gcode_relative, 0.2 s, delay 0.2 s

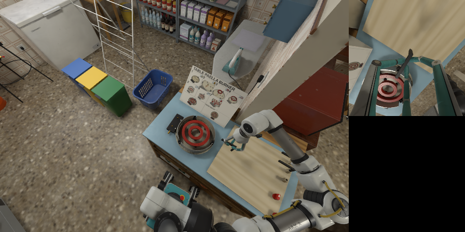R 488 -161 963, 0 -1 -100, -100 9 0, 15, tips 0 -12 199, 13 7 199, -14 6 199. Base. Camera 107 21 1799, 42 23 -88, 47 -88 -1

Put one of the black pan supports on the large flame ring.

G91 G1 X0.5 Y32.2 Z-6.3 A0.2 B0.0 C0.2 S0.6
